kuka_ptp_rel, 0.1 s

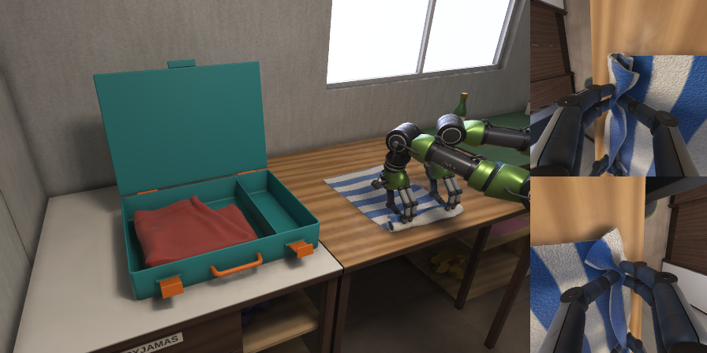R joints -31 48 46 -7 -88 -132, 590 132 33, -48 15 -86, -82 26 51, 0, tips 0 -6 143, 12 9 146, -12 9 146. L joints 5 40 61 4 -92 158, 644 292 32, -49 15 -86, 82 -26 -51, 1, tips 0 5 141, 12 -13 146, -12 -12 146. Torso joints 554. Base. Camera 252 1156 620, 68 -58 -46, -65 -76 -1

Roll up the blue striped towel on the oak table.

R: PTP_REL {A1 -0.67, A2 -1.77, A3 3.56, A4 -1.95, A5 0.01, A6 0.38}
R: SET_thumb({thumb_x 0.0, thumb_y -9.0, thumb_z 3.2})
R: SET_index({index_x 0.0, index_y 6.2, index_z 2.1})
R: SET_middle({middle_x 0.0, middle_y 7.1, middle_z 2.2})
L: PTP_REL {A1 0.48, A2 -1.66, A3 3.23, A4 1.23, A5 0.52, A6 -0.23}
L: GRIP(0.0)
L: SET_thumb({thumb_x 0.0, thumb_y 1.1, thumb_z 0.1})
L: SET_index({index_x 0.0, index_y -1.0, index_z 0.0})
L: SET_middle({middle_x 0.0, middle_y -1.0, middle_z 0.0})
